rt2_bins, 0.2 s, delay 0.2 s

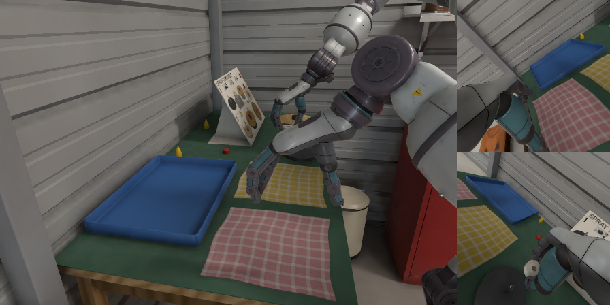R 527 -464 931, 1 0 -100, 100 6 1, 35, tips 21 29 153, 31 85 154, 6 84 154. L 611 158 1000, 1 1 -100, -98 21 0, 119, tips 22 14 152, 30 -130 154, 6 -130 154. Base. Camera 716 653 1290, 3 -92 -38, -100 -2 -3

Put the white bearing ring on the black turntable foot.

0 120 127 128 128 128 128 211 128 128 128 128 128 128 128 128 128 128 128 128 128 128 128 0 128 128 128 128 128 128 128 128 128 128 128 128
